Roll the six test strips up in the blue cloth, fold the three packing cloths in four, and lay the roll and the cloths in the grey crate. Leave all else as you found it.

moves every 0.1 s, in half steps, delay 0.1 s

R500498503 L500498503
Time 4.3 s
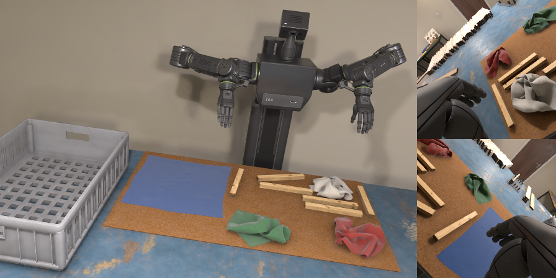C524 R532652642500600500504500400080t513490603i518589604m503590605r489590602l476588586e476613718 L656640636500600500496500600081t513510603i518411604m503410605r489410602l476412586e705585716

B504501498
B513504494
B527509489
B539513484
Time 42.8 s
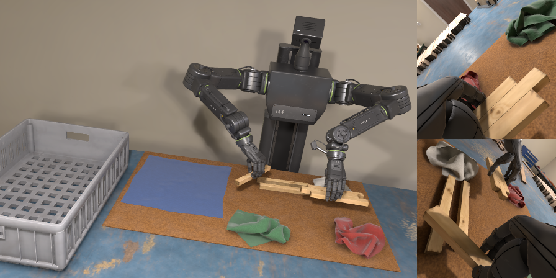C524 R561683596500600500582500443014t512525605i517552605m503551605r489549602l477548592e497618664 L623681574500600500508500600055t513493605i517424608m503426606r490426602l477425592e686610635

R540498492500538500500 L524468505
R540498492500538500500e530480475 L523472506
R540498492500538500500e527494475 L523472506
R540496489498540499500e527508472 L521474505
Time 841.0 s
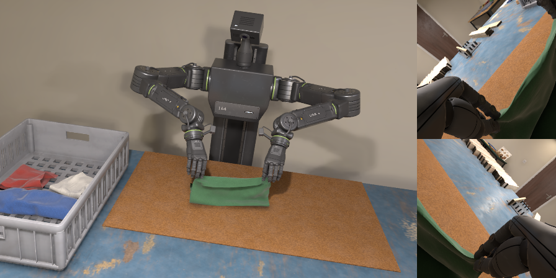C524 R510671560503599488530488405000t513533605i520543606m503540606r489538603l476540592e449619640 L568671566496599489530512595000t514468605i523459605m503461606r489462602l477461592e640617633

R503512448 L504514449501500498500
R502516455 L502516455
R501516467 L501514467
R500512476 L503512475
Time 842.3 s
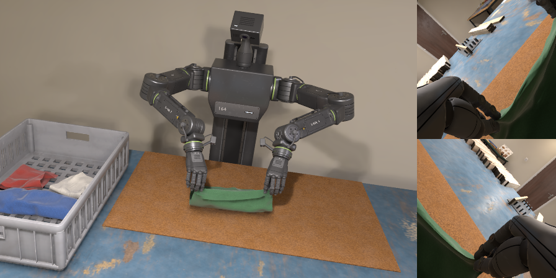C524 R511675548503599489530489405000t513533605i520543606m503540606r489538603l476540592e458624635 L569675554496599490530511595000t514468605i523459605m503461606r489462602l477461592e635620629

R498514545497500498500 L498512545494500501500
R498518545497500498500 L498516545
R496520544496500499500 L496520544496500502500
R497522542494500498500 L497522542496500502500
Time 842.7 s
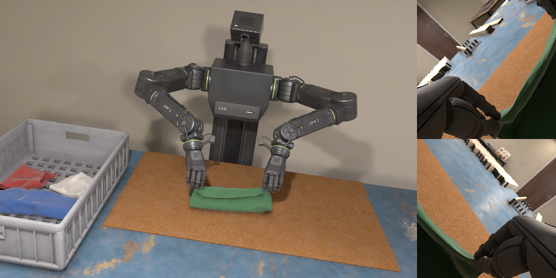C524 R511677555504599487530486406000t513533605i520543606m503540606r489538603l476540592e452623638 L568677561496599487529514595000t514468605i523459605m503461606r489462602l477461592e638620631

R497524542494500498500 L498526540493500503500
R497526539492500497500 L499526539492500501500
R498528538492500497500 L498530538492500501500
R497532535492500497500 L497530535493500503500
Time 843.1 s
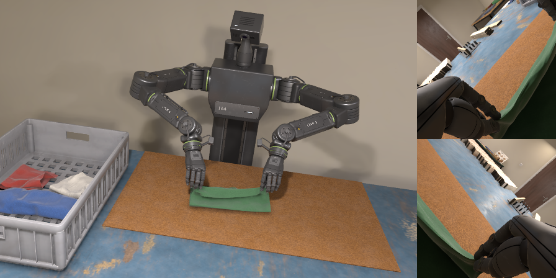C524 R510682561505598483530482406000t513533605i520543606m503540606r489538603l476540592e447625641 L568682568495598483529518594000t514468605i523459605m503461606r489462602l477461592e642624633

R497534535492500497500 L497532535493500503500
R499534533492500497500e487524511 L499532533493500503500e508522506
R499532533492500497500e481526516 L499534533490500503500e507524505
R497530535492500497500 L497532535
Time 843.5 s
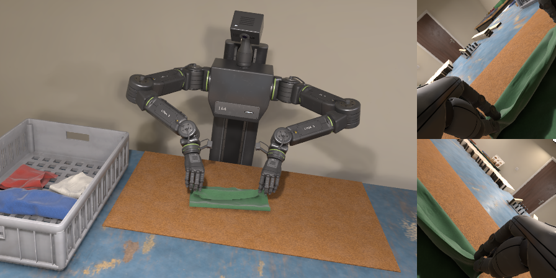C524 R510687567506597478529477407000t513533605i520543606m503540606r489538603l476540592e443630644 L567687573493598479529522593000t514468605i523459605m503461606r489462602l477461592e644628634

R496528537494500498500 L496528537493500503500
R496522537 L498520538494500501500
R499516533496500499500 L499516533
R499510526 L499510526497500500500
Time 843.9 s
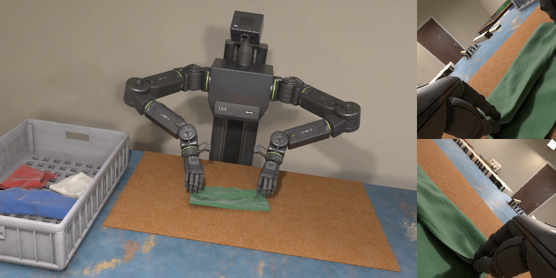C524 R509692572508596474529473408000t513533605i520543606m503540607r489538603l476540592e440635647 L567692579492596475528527592000t514468605i523459605m503461606r489462602l477461592e645632635

R500506517 L498506516
R499502509
L499500504
hold
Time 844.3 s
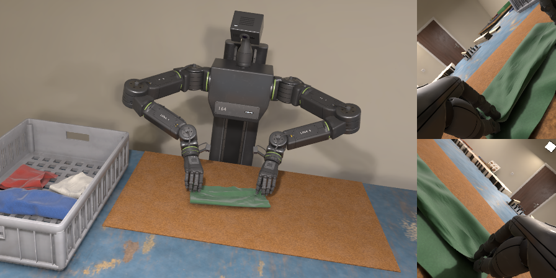C524 R509694576508596473529472409000t513533605i520543606m503540607r489538603l476540592e438637649 L567694582492596473528528592000t514468605i523459605m503461606r489462602l477461592e646634636

hold
R499500504506502502500t501517494i497491497m501496497r500503500l500502500 L500500503506500499500t500483494i494507497m501502498r500497501l499498500
R499500504512504504500t500503498i498503500m500507499r499509501l498509501 L502500504512498496500t499497498i495497500m500491500r499488502l498490501
R499500504517506504500t499487499i500517501m500517500r499519501l499518501 L501500506516496494500t499512499i497484501m500482501r499479501l498480501
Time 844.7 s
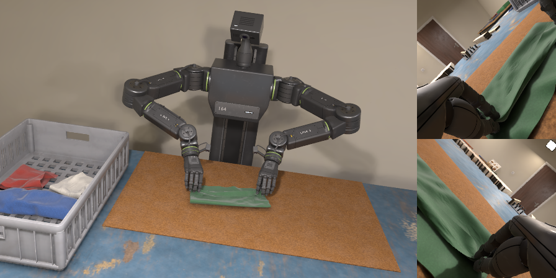C524 R509694576507596475529474408000t513533605i518543606m503541606r489539602l476541592e438637649 L567694583492597475528526592000t513467605i520457606m503460606r489460603l476460592e646634636

R499498504518508506500t500482499i500517500m501518500r499522500l501522500 L501498506519496494500t499519499i499484499m500482500r500480500l501477500
R500498507518508506500t500482499i500518498m501512499r500516499l502516499 L501498506518496496500t500519499i499480498m501481499r501489499
R500496507518508506500t500490499i499510498m500509499r501509499 L500496507518496496500t500510500i499489499m501489499r501492499l502493499
R500498507518508506500t500497500l501503499 L501496506518494496500i499495500m501495500l501497499
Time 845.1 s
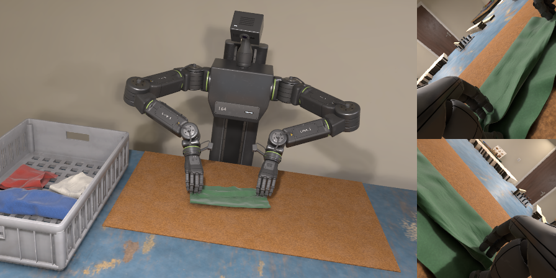C524 R509694577504599485525484404031t513516604i518561605m504559605r488561603l477564592e440634647 L567694584496599485527515595033t512484604i518438605m503438605r489440603l476436592e645631635

R499496504519508504500m500504500e517476483 L500496507519496494500
R500496507519506504500l500501500 L501496506518496496500t500499500
R500496507519506504500 L501496506518496496500i500501500
R500496507518506506500 L501496506518496496500
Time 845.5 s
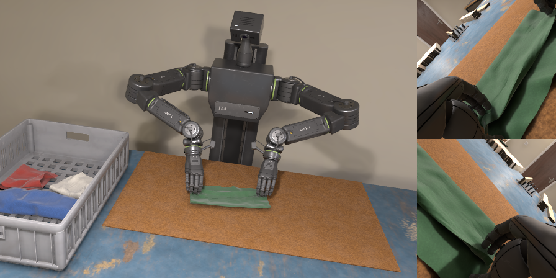C524 R509694578501600496521496402036t513515604i517564605m503564605r489564602l477566592e443630644 L567694585499600496524504597037t513485604i517436605m504436605r490436602l477434592e643629633

R501494506517508504500 L501494506518496496500e481480489
R500494503518508503500 L500494503518496496500
R502494501518508503500e524488483 L500494500518494496500
R501494498519508504500 L497494498518496496500
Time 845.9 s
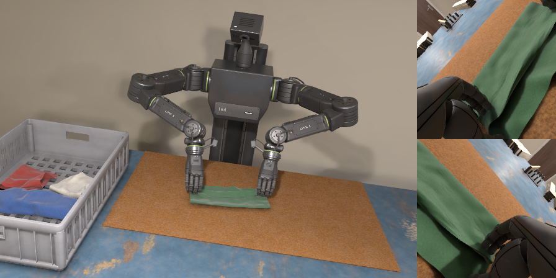C524 R509693579499600507517507402036t513515605i517564605m503564605r489564602l477566592e445628642 L568693586501600507522493597036t513485604i517436605m504436605r490436602l477434592e641626632

R502494497518506503500 L497494498518496496500
R501498498513504502500
hold
hold
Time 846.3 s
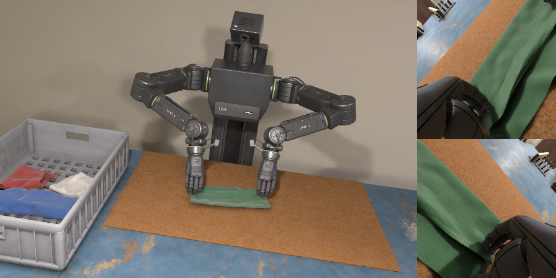C524 R509693579498599517513517402036t513515605i517564605m503564605r489564602l477566592e449626640 L567693585503599516520483597036t513485604i517436605m504436605r490436602l477434592e638624630

hold
R500502507 L501502506
R499504512 L500506510
R498506516 L498506516
R499502519 L499502519
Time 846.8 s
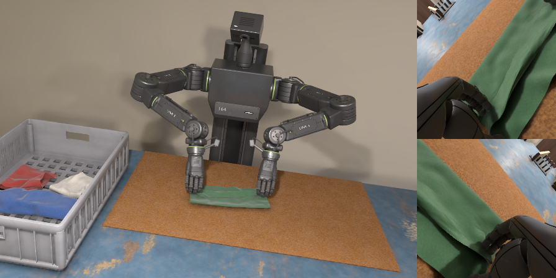C524 R509693579498599517513517402036t513515605i517564605m503564605r489564602l477566592e449626640 L567693586503599516520483597036t513485604i517436605m504436605r490436602l477434592e638624630

R498500520 L499500522
R498498520 L499498522
R499500522 L498498520
R499500522 L498498520502500501500
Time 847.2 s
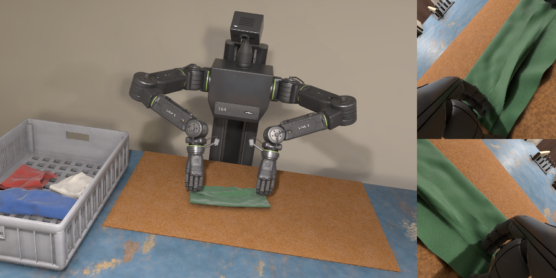C524 R509693582497599517513517402036t513515605i517564605m503564605r489564602l477566592e447626641 L567693589503599516520483597036t513485604i517436605m504436605r490436602l477434592e639624631

R499500522 L498500520
R497498518 L499500519
R499498512
hold
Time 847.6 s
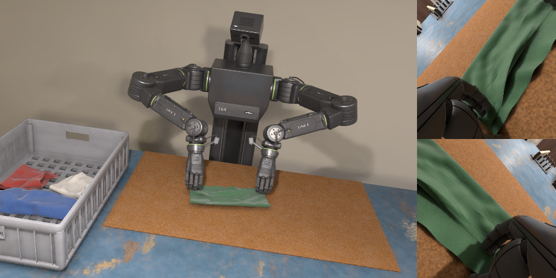C524 R509694586497599517513517402036t513515605i517564605m503564605r489564602l477566592e445626642 L567694592503599517520483597036t513485604i517436605m504436605r490436602l477434592e639624631

hold
hold
R500488500 L499498504
R501478498 L500498507
R502466494 L499498512
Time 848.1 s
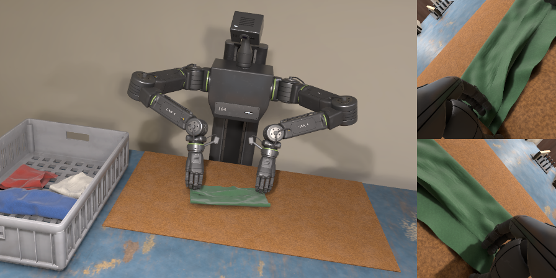C524 R509693586497599517513517402036t513515605i517564605m503564605r489564602l477566592e445626643 L567694593503598517520483597036t513485604i517436605m504436605r490436602l477434592e640624631

R503464490 L501498513
R503468478 L500498514
R505478469e519490487 L500498514
R504488463e524494483 L498500513
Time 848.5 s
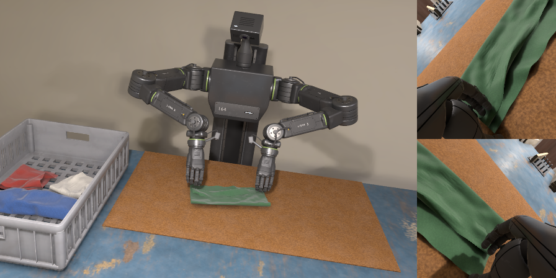C524 R509688584498599517513517402036t513515605i517564605m503564605r489564602l477566592e446624642 L567693594503599517520483597036t513485604i517436605m504436605r490436602l477434592e640624632

R506494460e528498481 L499500512
R505498462e528502481 L499500512
R505498462 L499498509
R505498469 L499498509
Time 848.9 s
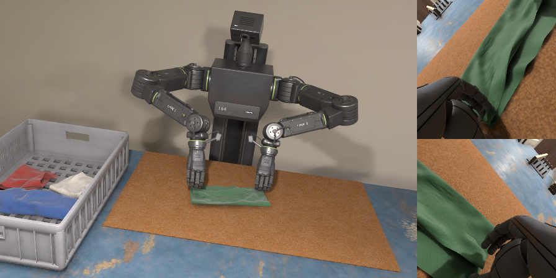C524 R510686577497598517513517402036t513515605i517564605m503564605r489564602l477566592e450623639 L566694596503599517520483597036t513485604i517436605m504436605r490436602l477434592e640624632

R503500478
R501500488
R501498496
hold
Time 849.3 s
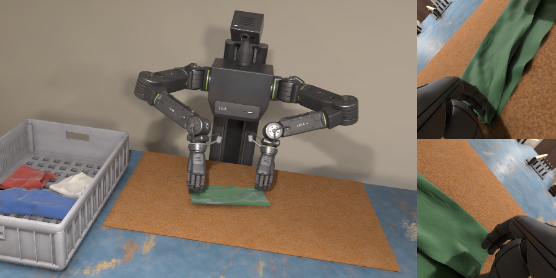C524 R510687572497598517513517402036t513515605i517564605m503564605r489564602l477566592e453624638 L566693597503599517520483597036t513485604i517436605m504436605r490436602l477434592e640624632

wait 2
Rt500499500i500501501m500499500
Rt500494501i499507502m500492497r500495498l500499500
Rt500485501i498516501m501479483r501483489l502487497
Rt500479499i496521498m501475466r502470470l505470484
